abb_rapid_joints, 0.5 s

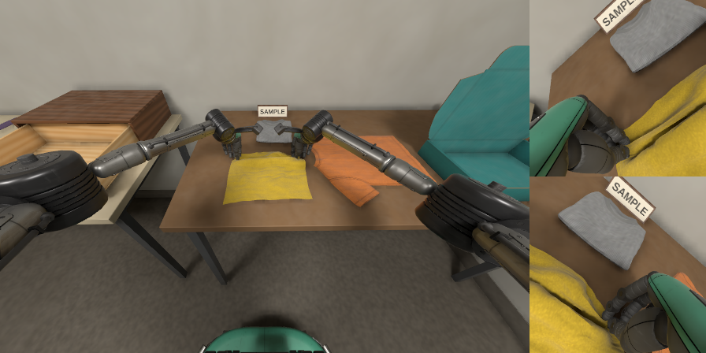R joints 76 24 -68 65 42 -61 43, 703 -128 14, 1 1 -100, 100 -1 1, 0, tips 18 47 121, 28 52 124, 4 52 123, -13 49 122, -28 51 109. L joints 86 23 -85 63 51 -57 50, 704 105 15, 1 0 -100, -100 0 -1, 0, tips 15 -41 125, 22 -52 126, 3 -49 124, -12 -47 122, -27 -49 110. Torso joints 203. Base. Head 0 36. Camera 162 0 452, 70 0 -71, 0 -100 0
T_ROB_R: MoveAbsJ [75.9,24.4,-67.7,65.2,41.6,-61.3,42.9], vmax, fine, tool0;
T_ROB_R: g_MoveTo 0.0;
T_ROB_R: Set_thumb [17.8,46.6,121.1];
T_ROB_R: Set_index [28.2,51.7,124.4];
T_ROB_R: Set_middle [3.7,51.6,123.4];
T_ROB_R: Set_ring [-12.8,49.1,121.6];
T_ROB_R: Set_little [-27.8,50.8,109.4];
T_ROB_L: MoveAbsJ [86.1,23.2,-85.4,63.5,50.8,-56.6,50.4], vmax, fine, tool0;
T_ROB_L: g_MoveTo 0.0;
T_ROB_L: Set_thumb [15.5,-41.2,124.8];
T_ROB_L: Set_index [21.9,-52.2,126.2];
T_ROB_L: Set_middle [3.1,-48.7,123.8];
T_ROB_L: Set_ring [-12.4,-47.2,121.8];
T_ROB_L: Set_little [-27.2,-48.7,109.6];
Set_torso [202.8];
Set_base [0.0,0.0,0.0];
Set_head [-0.1,35.6];

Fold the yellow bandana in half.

T_ROB_R: MoveAbsJ [75.8,24.1,-67.8,64.6,41.7,-61.1,42.6], vmax, fine, tool0;
T_ROB_R: Set_thumb [19.7,74.4,105.0];
T_ROB_R: Set_index [19.6,32.6,115.4];
T_ROB_R: Set_middle [4.9,42.9,120.1];
T_ROB_R: Set_ring [-12.8,47.2,121.6];
T_ROB_R: Set_little [-27.9,48.8,109.4];
T_ROB_L: MoveAbsJ [85.9,22.8,-85.5,62.7,50.9,-56.4,50.1], vmax, fine, tool0;
T_ROB_L: Set_thumb [20.1,-81.2,101.6];
T_ROB_L: Set_index [18.2,-27.7,114.1];
T_ROB_L: Set_middle [4.6,-40.9,119.3];
T_ROB_L: Set_little [-27.6,-49.2,109.6];
Set_base [0.0,-0.1,0.0];
